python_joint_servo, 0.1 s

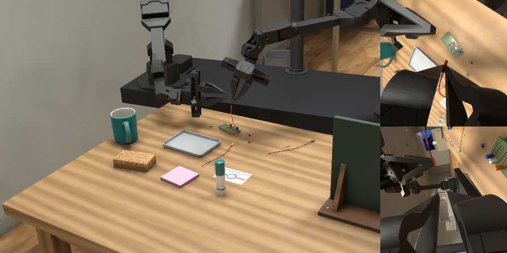R joints 31 35 99 100 78 131, 379 -46 108, -27 96 -2, 8 0 -100, 14. L joints 49 31 63 7 63 59, 422 14 125, 17 -35 -92, -16 91 -38, 6. Camera 1861 679 791, -78 -45 -43, -47 88 -7
right.servo_j([0.547, 0.616, 1.723, 1.750, 1.359, 2.281])
right.gripper.move(0.014)
left.servo_j([0.862, 0.543, 1.106, 0.118, 1.108, 1.026])
left.gripper.move(0.006)

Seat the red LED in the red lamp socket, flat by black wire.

left.servo_j([0.832, 0.518, 1.155, 0.055, 1.157, 0.975])
left.gripper.move(0.000)
